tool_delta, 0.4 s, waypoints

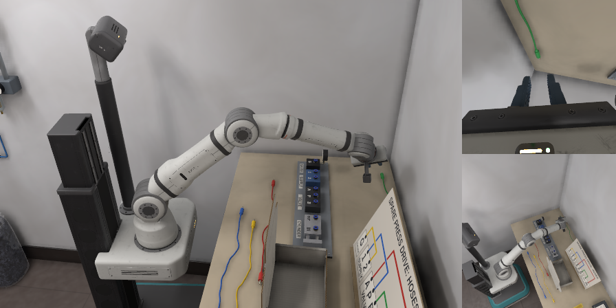R 465 855 1247, 44 69 57, -90 35 27, 27. Base. Camera 965, -2 54 84, 100 5 0

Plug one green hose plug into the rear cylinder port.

R517483538491496548500
